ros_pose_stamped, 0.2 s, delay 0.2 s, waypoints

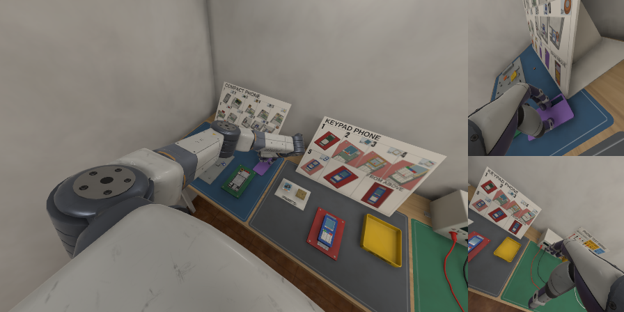R 404 -425 1266, 0 0 -100, 100 0 0, 96, tips 15 -12 123, 21 106 124, 4 106 125, -13 107 122, -28 104 102. L 625 232 880, 0 0 -100, 1 -100 0, 22, tips 15 -30 124, 24 -67 125, 7 -67 125, -10 -40 63, -21 -39 57. Head 39 50. Camera 110 48 1540, 50 40 -77, 62 -78 0
right_pose: {position: {x: 0.4044, y: -0.4248, z: 1.2663}, orientation: {x: 0.707, y: 0.707, z: 0.000, w: 0.000}}
right_gripper: {position: 0.0960}
right_thumb: {thumb_x: 0.0149, thumb_y: -0.0120, thumb_z: 0.1231}
right_index: {index_x: 0.0211, index_y: 0.1056, index_z: 0.1242}
right_middle: {middle_x: 0.0039, middle_y: 0.1063, middle_z: 0.1253}
right_ring: {ring_x: -0.0126, ring_y: 0.1067, ring_z: 0.1216}
right_little: {little_x: -0.0281, little_y: 0.1044, little_z: 0.1022}
left_pose: {position: {x: 0.6253, y: 0.2321, z: 0.8803}, orientation: {x: -1.000, y: -0.006, z: 0.002, w: 0.001}}
left_gripper: {position: 0.0219}
left_thumb: {thumb_x: 0.0152, thumb_y: -0.0304, thumb_z: 0.1238}
left_index: {index_x: 0.0236, index_y: -0.0672, index_z: 0.1254}
left_middle: {middle_x: 0.0065, middle_y: -0.0675, middle_z: 0.1248}
left_ring: {ring_x: -0.0096, ring_y: -0.0403, ring_z: 0.0634}
left_little: {little_x: -0.0212, little_y: -0.0391, little_z: 0.0572}
head: {pan: 0.673, tilt: 0.873}

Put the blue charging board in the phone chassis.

right_pose: {position: {x: 0.4048, y: -0.4250, z: 1.2655}, orientation: {x: 0.710, y: 0.704, z: 0.000, w: 0.000}}
left_pose: {position: {x: 0.6246, y: 0.2325, z: 0.8806}, orientation: {x: -1.000, y: -0.005, z: 0.002, w: 0.002}}
left_gripper: {position: 0.0104}
left_thumb: {thumb_x: 0.0150, thumb_y: -0.0359, thumb_z: 0.1245}
left_index: {index_x: 0.0239, index_y: -0.0598, index_z: 0.1255}
left_middle: {middle_x: 0.0065, middle_y: -0.0595, middle_z: 0.1257}
left_ring: {ring_x: -0.0098, ring_y: -0.0402, ring_z: 0.0661}
left_little: {little_x: -0.0211, little_y: -0.0390, little_z: 0.0594}
head: {pan: 0.665, tilt: 0.873}
